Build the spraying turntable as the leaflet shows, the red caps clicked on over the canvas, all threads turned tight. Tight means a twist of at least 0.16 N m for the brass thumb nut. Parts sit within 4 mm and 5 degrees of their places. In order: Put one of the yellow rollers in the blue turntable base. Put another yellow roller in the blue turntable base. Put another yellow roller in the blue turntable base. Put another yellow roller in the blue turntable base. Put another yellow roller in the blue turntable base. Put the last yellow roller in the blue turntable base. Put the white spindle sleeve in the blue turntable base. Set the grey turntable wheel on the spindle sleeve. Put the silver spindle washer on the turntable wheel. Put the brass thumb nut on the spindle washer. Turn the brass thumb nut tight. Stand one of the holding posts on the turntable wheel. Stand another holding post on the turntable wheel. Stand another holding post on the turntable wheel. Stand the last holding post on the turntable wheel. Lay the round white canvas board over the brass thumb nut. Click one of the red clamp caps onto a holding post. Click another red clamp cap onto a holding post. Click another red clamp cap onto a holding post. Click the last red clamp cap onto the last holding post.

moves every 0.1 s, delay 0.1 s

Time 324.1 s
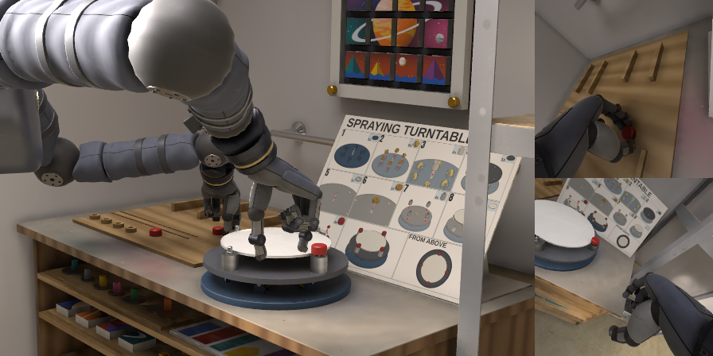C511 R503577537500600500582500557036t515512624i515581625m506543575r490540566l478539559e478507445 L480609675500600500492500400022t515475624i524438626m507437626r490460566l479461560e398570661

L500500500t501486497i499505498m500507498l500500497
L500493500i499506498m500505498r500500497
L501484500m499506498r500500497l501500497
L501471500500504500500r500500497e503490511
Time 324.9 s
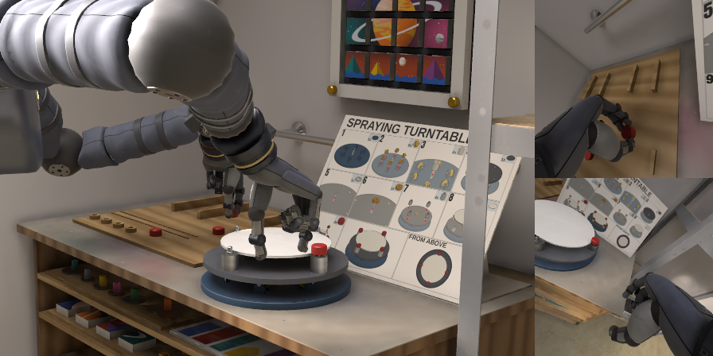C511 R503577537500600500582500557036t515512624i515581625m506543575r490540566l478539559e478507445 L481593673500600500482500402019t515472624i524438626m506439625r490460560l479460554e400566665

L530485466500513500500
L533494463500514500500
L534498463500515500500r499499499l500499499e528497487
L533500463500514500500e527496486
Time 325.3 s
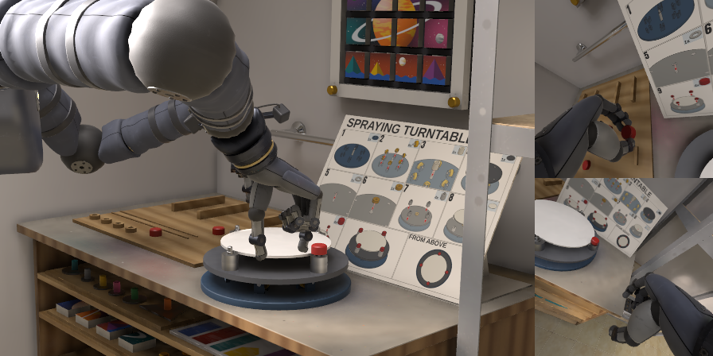C511 R503577537500600500582500557036t515512624i515581625m506543575r490540566l478539559e478507445 L494585660500600500462500408019t515472624i524438626m506439625r491459557l479460552e412564661

L533500463500513500500e526497483
L533500462499513499500r500498499l500499499e526497480
L533500463499512499500e526496479
L531502465500509500500e526495478
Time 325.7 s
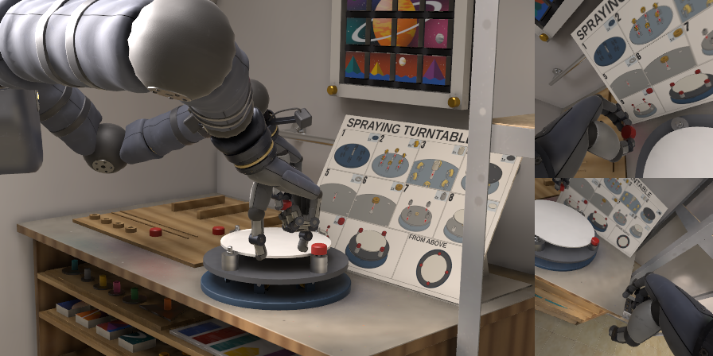C511 R503577537500600500582500557036t515512624i515581625m506543575r490540566l478539559e478507445 L507585645499600500446500416019t515472624i524438626m506439625r490458557l479459552e424562654

L528503469500505500500e524494478
L520506478500502499500
L511508488500501499500
L504506495
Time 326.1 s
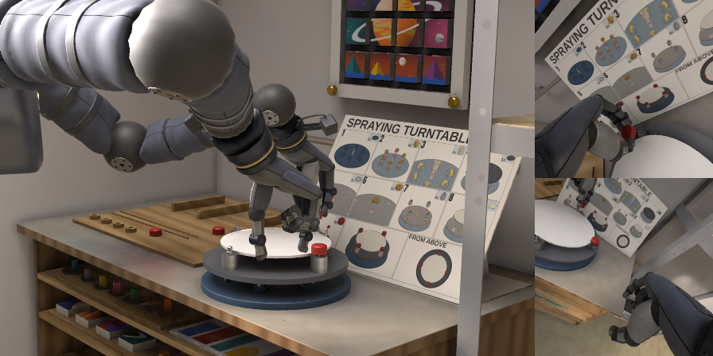C511 R503577537500600500582500557036t515512624i515581625m506543575r490540566l478539559e478507445 L521586630499600500436500423019t515472624i524438626m506439625r490457556l478459551e434560645

hold
hold
hold
L498499502
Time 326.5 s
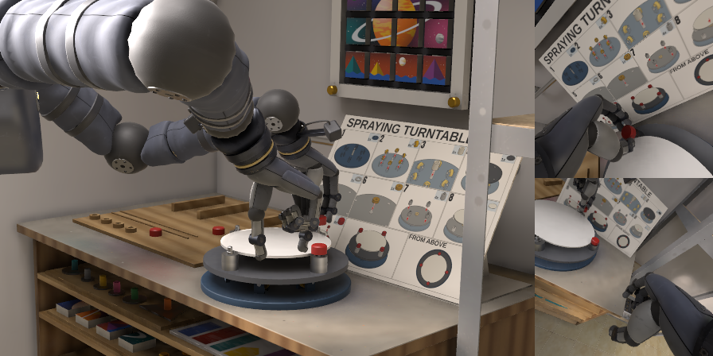C511 R503577537500600500582500557036t515512624i515581625m506543575r490540566l478539559e478507445 L522588629500600500436500423019t515472624i524438626m506439625r490457556l478459551e435560644

L497499503
L498502503
L500505501
L500507500
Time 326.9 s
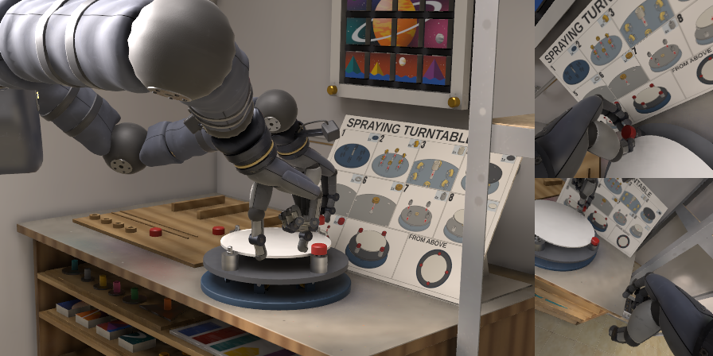C511 R503577537500600500582500557036t515512624i515581625m506543575r490540566l478539559e478507445 L521588630500600500436500423019t515472624i524438626m506439625r490457556l478459551e434561644

L500506499
L500503500
L500501500
hold
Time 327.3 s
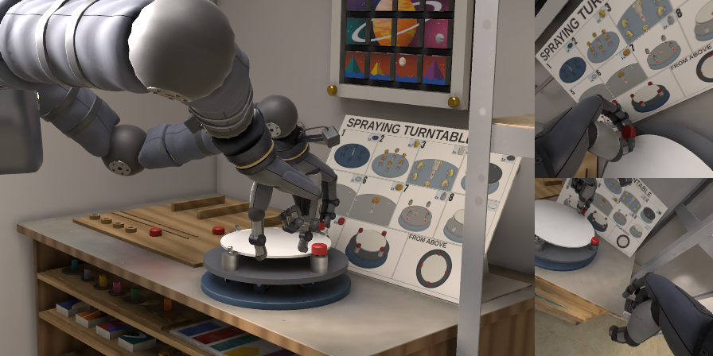C511 R503577537500600500582500557036t515512624i515581625m506543575r490540566l478539559e478507445 L521590629500600500436500423019t515472624i524438626m506439625r490457556l478459551e434561644

hold
Lt500491498i499505499m500504499
Lt500497500i500502500m500501500
Lt500501500i500499500m500499500
Lt500502500i500498500m500498500
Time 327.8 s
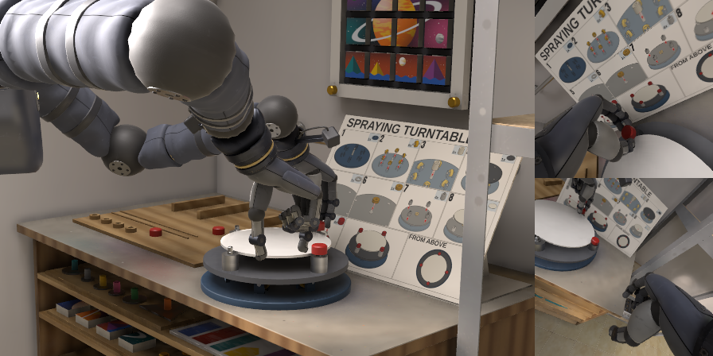C511 R503577537500600500582500557036t515512624i515581625m506543575r490540566l478539559e478507445 L521590629500600500436500423020t515473625i524437626m506439626r490457556l478459551e434562644

Lt500503500i500496500m500497500
Lt500503500m500497500
Lt500501500i500496500m500495500r500501502l500501501
Lt500499500r500502504l500501503
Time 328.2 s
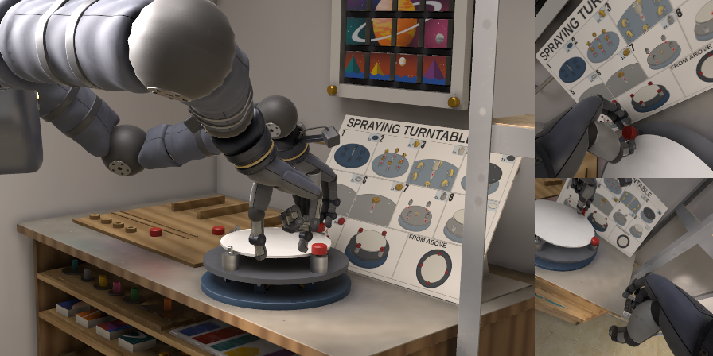C511 R503577537500600500582500557036t515512624i515581625m506543575r490540566l478539559e478507445 L521590629500600500436500423027t515476624i524434626m506435626r490457556l478459551e434562644

Lr500503505l501502504
Lr500501506l501501505
L500499500l500501503
L499492499i499500500r500500504l500500502
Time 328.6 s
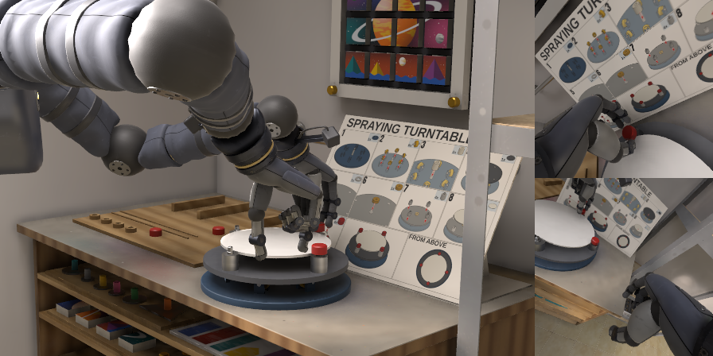C511 R503577537500600500582500557036t515512624i515581625m506543575r490540566l478539559e478507445 L521590629500600500436500423029t515475625i524431626m506432626r490460561l479461555e434562644

L499485498t500495500i499506500m501505500r500500503l500500503
L500488498t500489500i500507500m501506500
Lt500492500i500507500m500506500r500500501
Lt500495500i500507500m500506500
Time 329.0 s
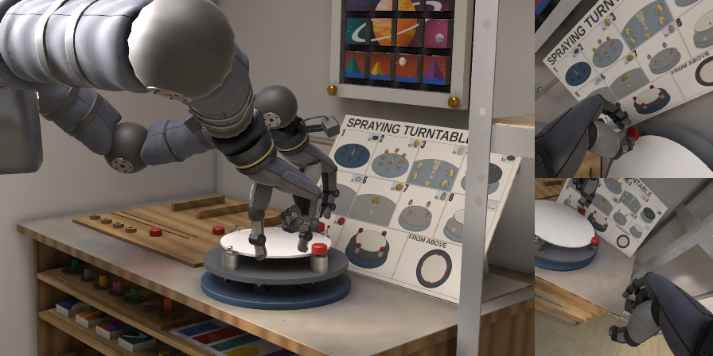C511 R503577537500600500582500557036t515512624i515581625m506543575r490540566l478539559e478507445 L521586629500600500436500423020t515471625i524436626m507436626r490459566l478461559e435560644

Lt500498499i500503499m500502499
Lt500493498i499505498m500504498r500500499l501500499
L499501501t500498499i500502499m500502499r500501500l501500500
L500505501t500496499i500503499m500503499r500500499l500500499
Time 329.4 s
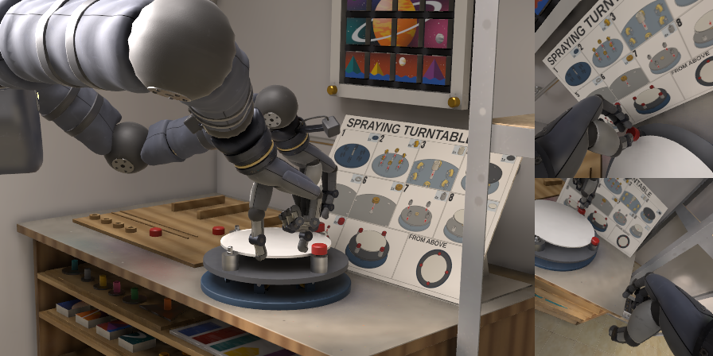C511 R503577537500600500582500557036t515512624i515581625m506543575r490540566l478539559e478507445 L521586629500600500436500423005t515462623i523443625m506441624r490460565l479461559e435560644

L500510500t501494498i499504499m500504499r500500497l500500497
L500513499t501492498i499504499
L499513500r500500497
L498514500m500501500r500500497l501499498
